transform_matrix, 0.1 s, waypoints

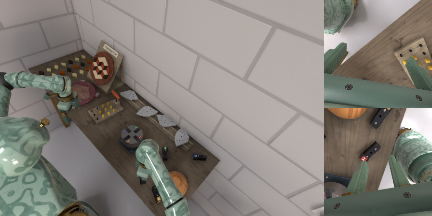R 409 -243 162, 0 0 -100, -94 -34 0, 38. L 403 261 193, -1 1 -100, 86 51 0, 110. Base. Camera 142 -427 992, 57 33 -75, 59 -80 10
right matrix: 0.344 -0.939 0.001 0.409 -0.939 -0.344 -0.002 -0.243 0.002 0.000 -1.000 0.162; gripper: 0.038
left matrix: -0.505 0.863 -0.007 0.403 0.863 0.505 0.009 0.261 0.012 -0.001 -1.000 0.193; gripper: 0.110
base: 0.000 0.000 0.000

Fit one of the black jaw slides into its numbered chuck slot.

right matrix: 0.722 -0.692 0.000 0.414 -0.692 -0.721 -0.003 -0.234 0.001 0.002 -1.000 0.145
left matrix: -0.513 0.858 0.001 0.403 0.858 0.513 0.004 0.261 0.003 0.003 -1.000 0.193
